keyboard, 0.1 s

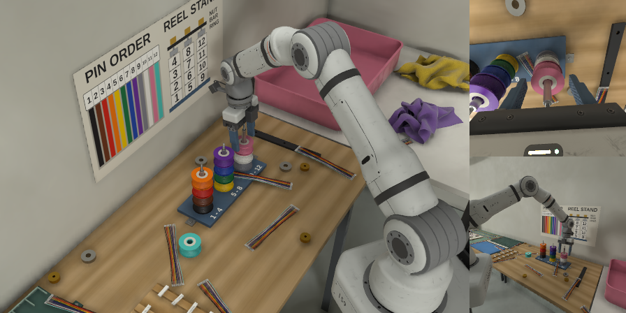R 37 1007 1207, 9 99 -6, 55 0 84, 70. Base. Camera 1896, 1 66 75, 100 -1 0

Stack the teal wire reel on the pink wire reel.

> r22 i1 j2
